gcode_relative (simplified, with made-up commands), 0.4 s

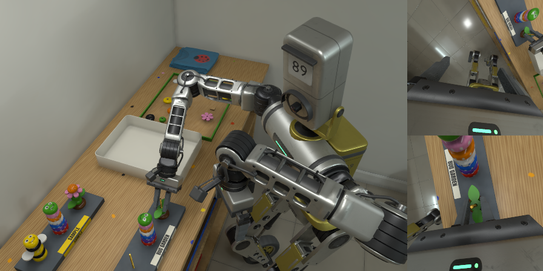R 473 -112 78, 32 39 -86, 77 -64 0, 24. L 358 186 399, 0 0 -100, 0 -100 0, 110. Base. Camera 563 589 1069, -24 -69 -69, -95 33 1

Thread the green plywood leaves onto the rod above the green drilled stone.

T1 G91 G1 X0.0 Y0.1 Z0.0 A-0.4 B0.2 C0.0 S38.9
